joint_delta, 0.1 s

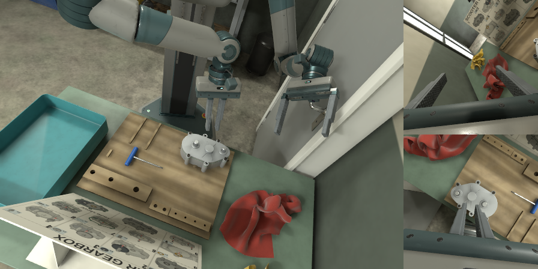R joints 85 10 -104 106 -116 76 99, 558 62 152, 27 7 -96, 5 -100 -6, 20. L joints 8 27 4 128 38 -63 132, 643 288 268, 88 -32 -36, -48 -55 -68, 128. Torso joints 814. Base. Camera 1041 -102 757, -58 17 -79, 4 98 18

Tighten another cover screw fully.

R538583466586457393252500 B500500500
